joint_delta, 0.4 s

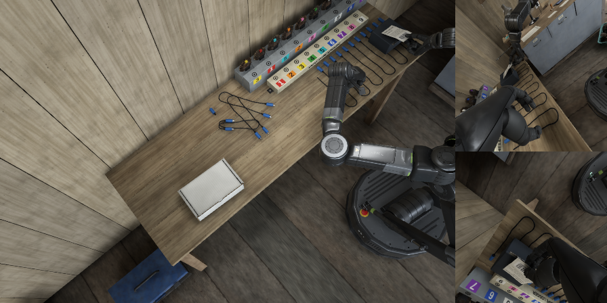R joints 66 56 -76 112 43 -62 -126, 559 -246 107, 96 13 -26, -26 -3 -97, 0, tips 15 40 124, 23 52 125, 6 50 125, -10 40 62, -21 40 56. L joints 81 47 -78 93 107 -67 -44, 480 142 146, 0 0 -100, -8 100 0, 36, tips 15 -21 125, 23 -72 125, 6 -73 125, -10 -40 66, -22 -39 60. Torso joints 285. Base. Camera -10 920 1484, 37 -14 -92, -53 -85 -9

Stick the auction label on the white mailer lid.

R542402505590490309630500t501508497i499497499m500496498r500501495l500501497 L500499500498500500499499t500500500i500500500m500500500r499500500l500500501 B500500500
